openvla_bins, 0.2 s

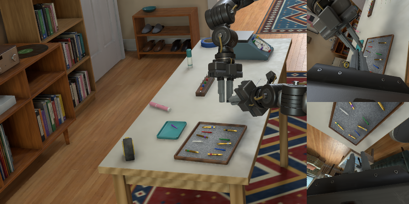R 243 -10 1721, 0 100 -7, 89 3 45, 19. L 264 -5 1678, -45 6 89, 60 76 25, 3. Camera 878, -12 -91 -40

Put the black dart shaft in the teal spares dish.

132 127 118 128 128 128 43 128 128 128 128 128 128 0
